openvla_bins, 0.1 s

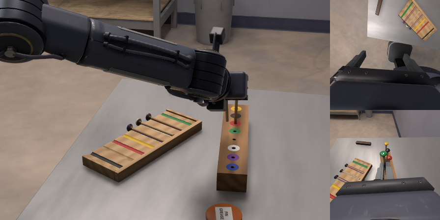R 122 -32 1117, 27 12 96, 96 0 -27, 5. L -131 -301 1253, 1 89 45, -14 45 -88, 110. Camera 607, -1 -89 -45

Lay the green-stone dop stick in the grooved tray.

121 127 133 107 119 117 0 128 128 128 128 128 128 255
